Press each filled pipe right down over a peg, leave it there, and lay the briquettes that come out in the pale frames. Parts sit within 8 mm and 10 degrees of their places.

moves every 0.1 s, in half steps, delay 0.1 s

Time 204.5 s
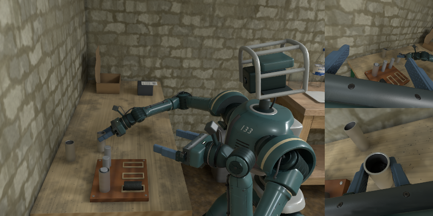C523 R434678561417549474480518596040e539648621 L510603435416506554554503584110e570674399

R495496530457526486500
R497500530457526486500
R499502529457524486500
R501506529457524486500
R501508529457526486500
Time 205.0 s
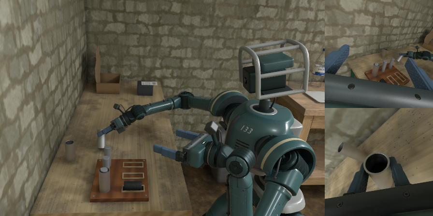C523 R433678568417549474503552585040e541649623 L510603435416506554554503584110e570674399

R503512526457526486500
R505512526457524486500
R508514523457524484500
R509516520457524484500
R509518520457526486500
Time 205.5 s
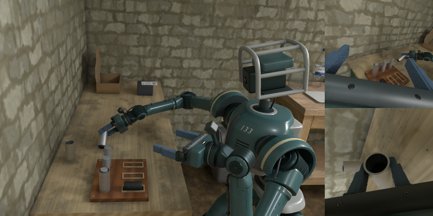C523 R434682574417549474529578555040e545649625 L510603435416506554554503584110e570674399

R511514518457526486500
R509490512455526487500
R505458505457524486500
R507418494468520490500
R513390480480516493500
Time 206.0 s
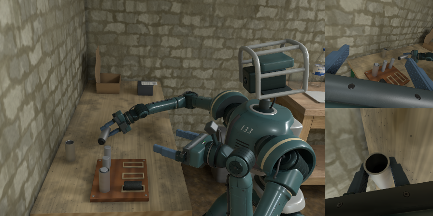C523 R436679577417549474547587514040e548649627 L510603435416506554554503584110e570674399

R527390454487514497500
R539410428489514499500
R549440404494512500500
R555464393496512499500e453526461
R558486388498510499500
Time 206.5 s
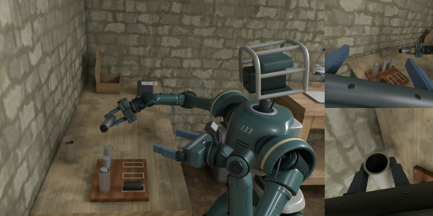C523 R446656560415549480550587499040e543649624 L510603435416506554554503584110e570674399

R558496390498510501500
R554500399500508500500
R546498414500506500500
R533498438500504500500
R522500459498504501500
